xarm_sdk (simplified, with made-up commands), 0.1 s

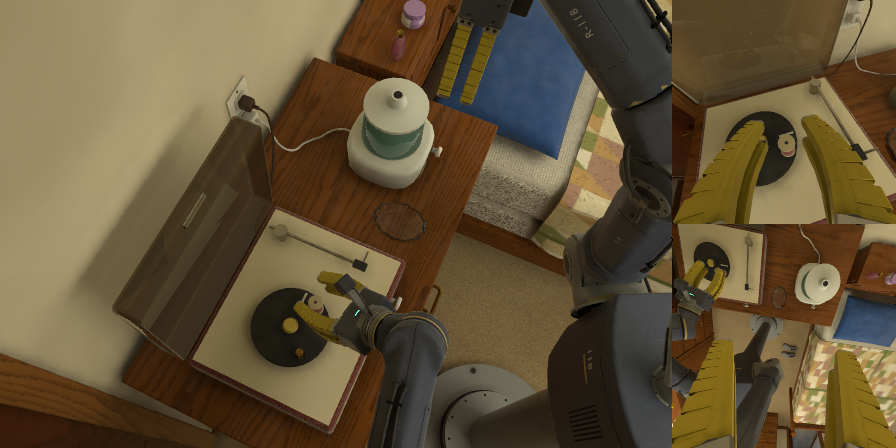R 348 -396 1657, 0 0 -100, -39 -92 0, 110. L 569 -178 1288, 64 -50 -58, -62 -79 0, 47. Camera 540 117 2284, -1 -40 -92, -100 2 0
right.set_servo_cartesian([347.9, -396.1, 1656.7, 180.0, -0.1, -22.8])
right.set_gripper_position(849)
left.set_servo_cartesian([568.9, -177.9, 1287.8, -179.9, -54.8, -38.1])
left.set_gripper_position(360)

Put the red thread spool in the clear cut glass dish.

right.set_servo_cartesian([348.2, -396.3, 1656.6, 180.0, -0.1, -22.8])
left.set_servo_cartesian([575.4, -183.8, 1271.8, -179.9, -54.9, -38.0])
left.set_gripper_position(355)
